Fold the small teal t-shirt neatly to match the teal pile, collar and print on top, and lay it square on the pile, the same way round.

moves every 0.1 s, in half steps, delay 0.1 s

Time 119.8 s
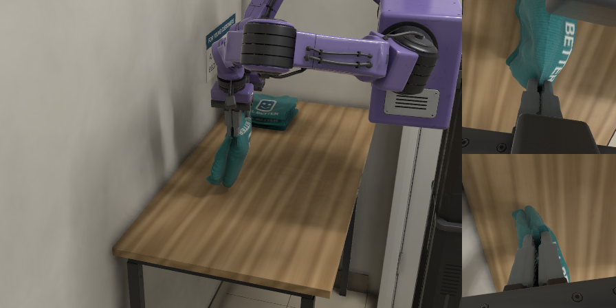C526 R511662633498600508597504477008e559549667 L504662604504598517597500477006e517581517

R502464492502484507500 L520464489500484500500
R502466492502480509500 L523468490500480500500
R503468490502476509500 L528470489500476500500e514480479
R503470488501472511500 L533472486501472498500
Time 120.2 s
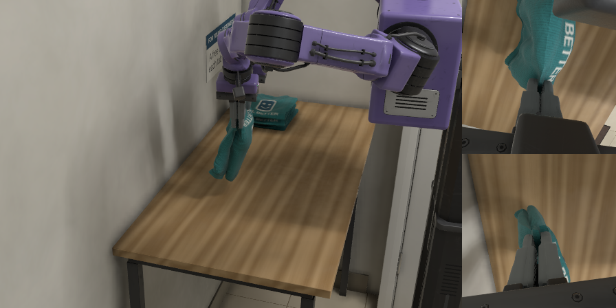C526 R512656632493599508599508485008e562546668 L507656602502598517599500485006e519577514

R502474486501470511500 L535472486502470499500
R502476486501466513500 L539476485502466499500
R502478486502464515500 L540478488500464500500
R504480486500462515500 L544480489500462500500
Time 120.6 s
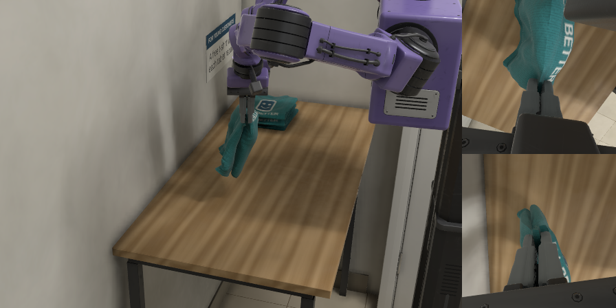C526 R512652630486599508599514502008e565543669 L512652600500598519600500502006e522573510

R504480485500460516500 L544480489500460500500
R505484483498460516500 L546484489500458500500
R503486480498458516500 L546486489501458498500e516472496
R504488478496460515500 L546488491500460500500e513472499
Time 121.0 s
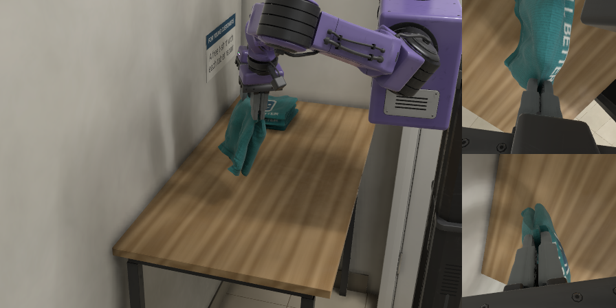C526 R512649628477597504595522522008e569541671 L519649598496598518597500523006e525568509

R504490478496460515500 L543490493500460500500
R504492478495460513500 L543492495500460500500
R504492478495462513500e507504529 L542494496501462498500
R506494479495464513500 L540494498501464498500
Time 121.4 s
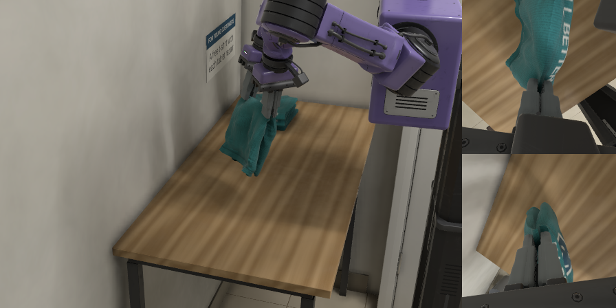C526 R513648624469595495585530543007e571540674 L527647597491598517589500545006e527562510

R506496479495466513500 L535496499500466500500
R506498479493468511500 L533498498500466500490
R505498481494470509500 L529498499502470501500
R504498486494478507500 L521498499502478501500
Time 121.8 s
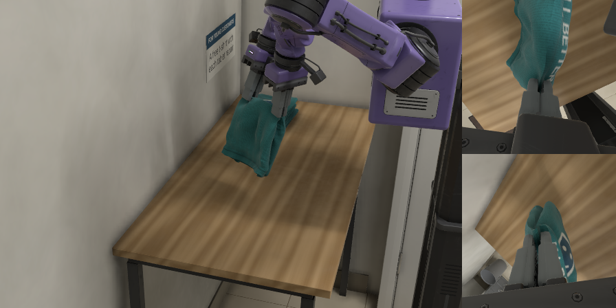C526 R514647621465593487576536554007e572540677 L531647597489598516581500558005e529558512

hold
L506500500
hold
hold
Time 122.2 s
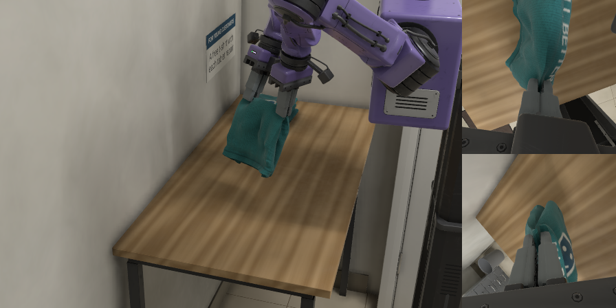C526 R514647620464592483571539559007e572541680 L534647597488598515577500564005e530556514

hold
hold
hold
hold
B500500496
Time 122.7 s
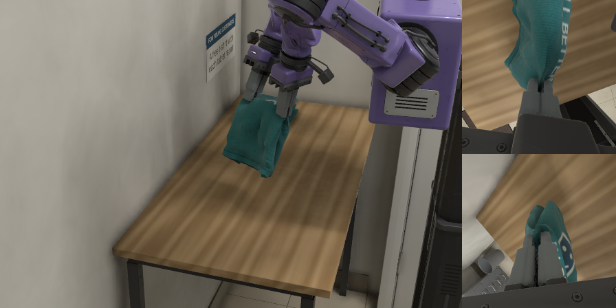C526 R514647620464592483571539559007e572541680 L534647597488598515577500564005e530555514

B500500485
B500500470
R501500504 B500500455
L501498504 B500500442
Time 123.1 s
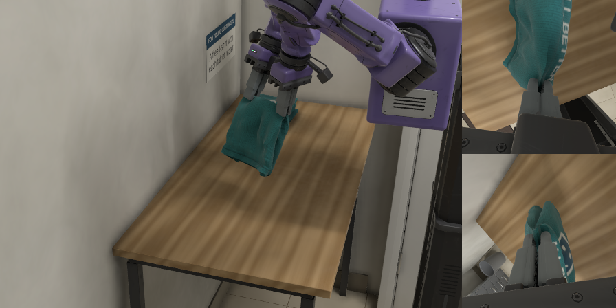C526 R515647623464592484573539556007e575541681 L534647599488598516579499561005e527556517

B500500432
L501498504 B500500425
R502498501 B500500423
R502498501 B500500423
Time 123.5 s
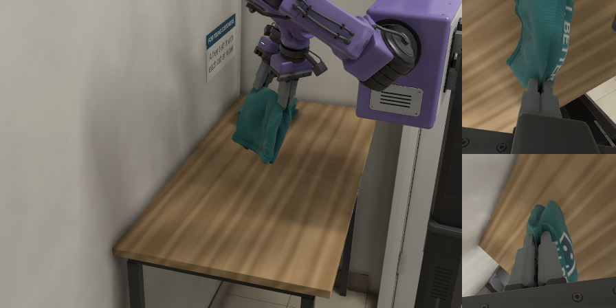C526 R524647645461592492583539540007e597541689 L537647617492598518590500543005e511555541

B500500426
B500500431
B500500441
B500500453
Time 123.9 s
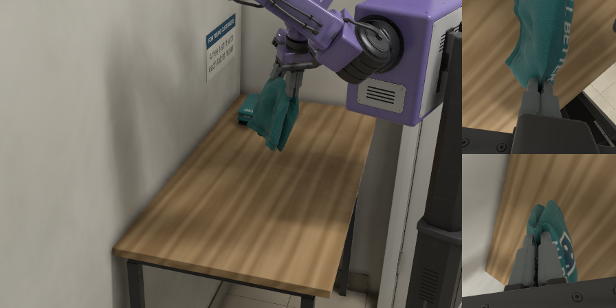C526 R535647661460592499589539524007e613541691 L543647632495598519596500526005e505555558

R499500498 L499500498 B500500468
B500500483
R497500497 L497500495
R497500497
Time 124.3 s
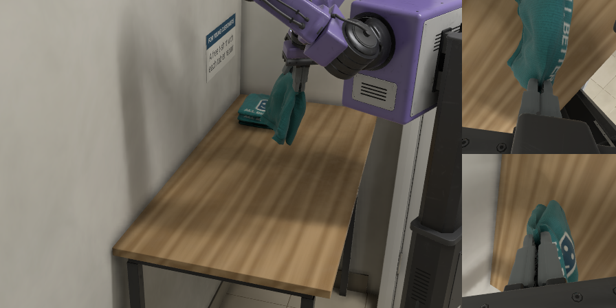C526 R542647669460592503591539515007e623541691 L547647639497598519599500516005e502555570

hold
hold
hold
hold
